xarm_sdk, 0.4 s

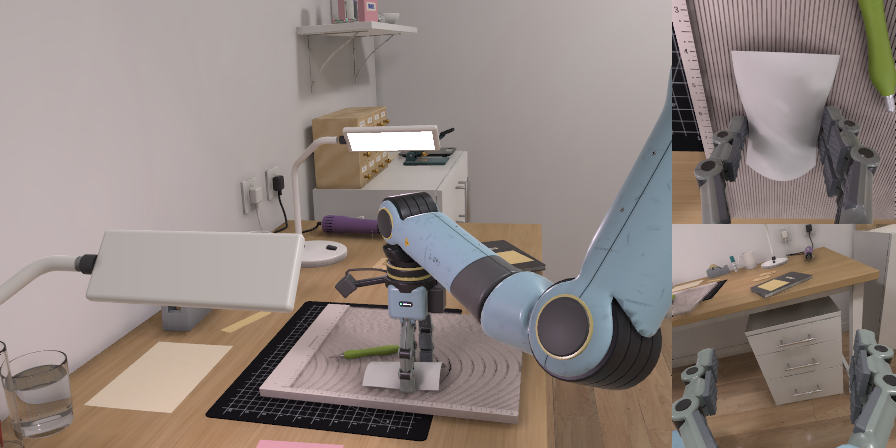R 397 -490 852, 72 68 -12, 66 -73 -18, 104. L 406 376 768, 1 0 -100, 70 -72 1, 64. Camera -303 856 1214, 86 -45 -25, -48 -88 -6
right.set_servo_cartesian([397.3, -490.0, 852.0, -123.2, -77.4, -13.9])
right.set_gripper_position(850)
left.set_servo_cartesian([405.6, 376.1, 768.5, 179.4, -0.5, 44.1])
left.set_gripper_position(523)

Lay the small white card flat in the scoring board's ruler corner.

right.set_servo_cartesian([397.4, -490.2, 851.9, -123.1, -77.4, -14.0])
left.set_servo_cartesian([405.3, 376.0, 768.7, 179.4, -0.4, 44.1])
left.set_gripper_position(737)
